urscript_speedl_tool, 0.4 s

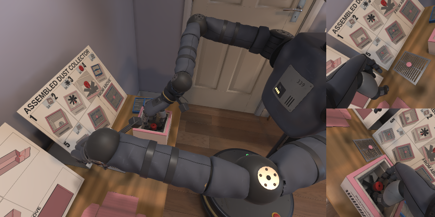R -18 588 509, 1 100 2, -98 1 -21, 17, tips 15 24 124, 16 70 125, 6 43 66, -10 41 58, -22 41 53. L -176 516 299, 0 100 0, 76 0 -65, 23, tips 15 -21 124, 15 -73 125, 7 -44 74, -10 -40 66, -22 -39 59. Camera 1383, 2 69 72, 100 -3 0

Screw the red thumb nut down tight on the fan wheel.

speedl(in_tool([0.001, -0.002, 0.002, -0.01, 0.01, -1.44]), a=5) # right
rq_move(232) # right
set_thumb([0.000, 0.012, -0.001]) # right
set_index([0.000, -0.013, -0.003]) # right
set_middle([0.000, 0.000, 0.009]) # right
set_ring([0.000, -0.001, 0.009]) # right
set_little([0.000, -0.003, 0.007]) # right
speedl(in_tool([0.000, 0.000, 0.000, 0.00, 0.00, 0.00]), a=5) # left
rq_move(195) # left
set_thumb([0.000, 0.000, 0.000]) # left
set_index([0.000, 0.000, 0.000]) # left
set_middle([0.000, 0.000, 0.000]) # left
set_ring([0.000, 0.000, 0.000]) # left
set_little([0.000, 0.000, 0.000]) # left
